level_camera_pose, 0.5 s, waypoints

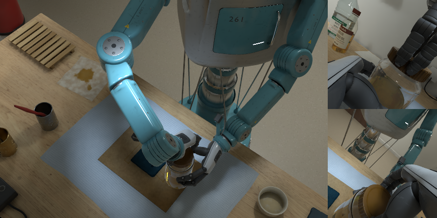R 69 1000 494, 0 100 -1, 71 1 71, 65, tips 15 7 124, 21 87 125, 4 87 125. L 71 1084 494, -96 28 -4, -4 0 100, 78, tips 15 -2 124, 21 -95 126, 4 -95 125. Camera 1182, 2 84 55, 100 -2 0
R517750373500600499571501571065t500500500i500500500m500500500 L518771374404528496496500600078t500500500i500500500m500500500

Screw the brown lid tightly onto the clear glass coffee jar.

R517750374500600500596500473050t503541492i499473496m501485498 L518771374404528496496500600064t502459495i499528499m500516499
